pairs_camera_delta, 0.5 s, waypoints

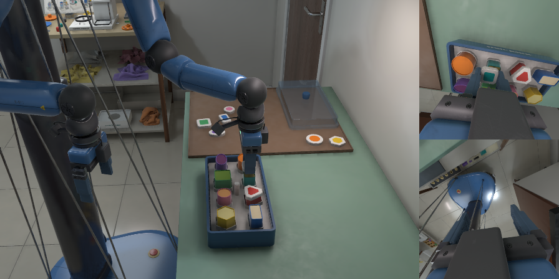R -271 105 977, 3 83 56, -23 55 -80, 94. L 108 69 1118, 2 82 57, 3 57 -82, 36. Base. Camera 793, -3 -83 -56

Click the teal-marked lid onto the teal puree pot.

R: position x=+0 y=+0 z=+0 | L: position x=+0 y=+7 z=-7 rotation rx=-0.4 ry=+0.0 rz=+0.0 grip=-11 | base forward=+0 left=+1 turn_left=+0.0
